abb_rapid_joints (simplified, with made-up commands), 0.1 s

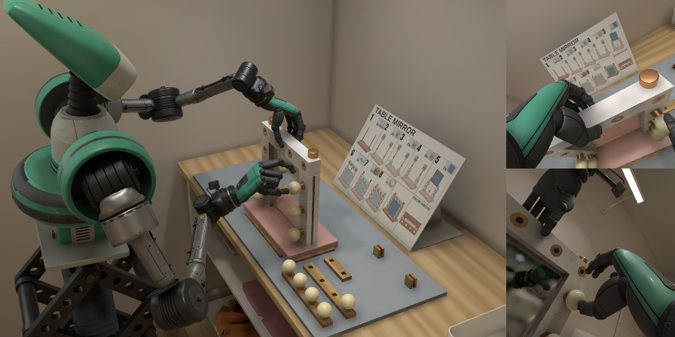R joints 20 32 -56 119 -82 -74 87, 500 -114 255, 94 -25 -23, 23 -5 97, 48, tips 13 14 124, 23 77 126, 6 78 126, -10 41 66, -21 39 59. L joints 76 21 -55 97 44 -91 61, 564 -1 300, 0 -19 -98, -100 -1 0, 31, tips 15 -24 124, 21 -70 125, 4 -70 125, -13 -70 122, -27 -70 109. Torso joints 264. Base. Camera -106 -1275 1026, 35 80 -49, 91 -41 -2
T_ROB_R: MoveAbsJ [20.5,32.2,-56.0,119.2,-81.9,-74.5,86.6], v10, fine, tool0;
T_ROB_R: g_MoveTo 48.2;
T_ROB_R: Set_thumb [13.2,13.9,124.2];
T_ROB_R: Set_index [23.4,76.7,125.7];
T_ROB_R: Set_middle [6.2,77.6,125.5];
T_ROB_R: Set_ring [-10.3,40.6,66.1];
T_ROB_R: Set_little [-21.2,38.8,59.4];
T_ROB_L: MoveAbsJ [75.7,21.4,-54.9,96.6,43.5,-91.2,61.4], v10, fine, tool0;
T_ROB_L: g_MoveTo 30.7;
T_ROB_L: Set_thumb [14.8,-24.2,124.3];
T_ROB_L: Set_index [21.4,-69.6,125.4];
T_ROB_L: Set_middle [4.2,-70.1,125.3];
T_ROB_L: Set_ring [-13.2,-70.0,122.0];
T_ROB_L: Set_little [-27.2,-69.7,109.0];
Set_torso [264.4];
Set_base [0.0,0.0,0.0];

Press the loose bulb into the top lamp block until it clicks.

T_ROB_R: MoveAbsJ [22.0,31.2,-55.1,117.7,-80.8,-73.2,86.5], v60, fine, tool0;
T_ROB_R: g_MoveTo 46.1;
T_ROB_R: Set_thumb [14.8,16.7,124.3];
T_ROB_R: Set_middle [6.1,77.6,125.5];
T_ROB_R: Set_ring [-10.3,40.6,66.4];
T_ROB_R: Set_little [-20.8,38.9,59.8];
T_ROB_L: MoveAbsJ [75.3,21.7,-55.0,97.9,43.4,-92.0,62.2], v60, fine, tool0;
T_ROB_L: g_MoveTo 15.2;
T_ROB_L: Set_thumb [16.8,-51.2,116.3];
T_ROB_L: Set_index [20.4,-55.6,122.4];
T_ROB_L: Set_middle [4.2,-62.1,123.3];
T_ROB_L: Set_ring [-12.7,-66.0,121.2];
T_ROB_L: Set_little [-27.2,-67.7,109.0];
